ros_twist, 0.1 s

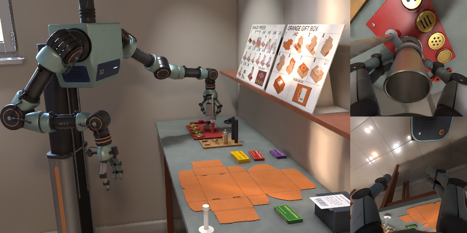R 216 -249 81, 14 0 -99, 0 100 0, 74, tips 0 -46 145, 12 45 147, -12 45 147. L 448 671 115, -1 -2 -100, -95 33 0, 60, tips 0 39 138, 12 -38 139, -12 -38 139. Base. Camera 765 -1404 645, -24 94 -25, 97 24 -4

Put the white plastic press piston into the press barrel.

right_twist: {linear: {x: 0.000, y: 0.000, z: 0.000}, angular: {x: 0.00, y: 0.00, z: 0.00}}
right_gripper: {position: 0.074}
right_thumb: {thumb_x: 0.000, thumb_y: 0.000, thumb_z: 0.000}
right_index: {index_x: 0.000, index_y: 0.000, index_z: 0.000}
right_middle: {middle_x: 0.000, middle_y: 0.000, middle_z: 0.000}
left_twist: {linear: {x: 0.000, y: 0.003, z: 0.155}, angular: {x: 0.00, y: 0.00, z: 0.00}}
left_gripper: {position: 0.060}
left_thumb: {thumb_x: 0.000, thumb_y: 0.000, thumb_z: 0.000}
left_index: {index_x: 0.000, index_y: 0.000, index_z: 0.000}
left_middle: {middle_x: 0.000, middle_y: 0.000, middle_z: 0.000}
cmd_vel: {linear: {x: 0.000, y: 0.000}, angular: {z: 0.00}}
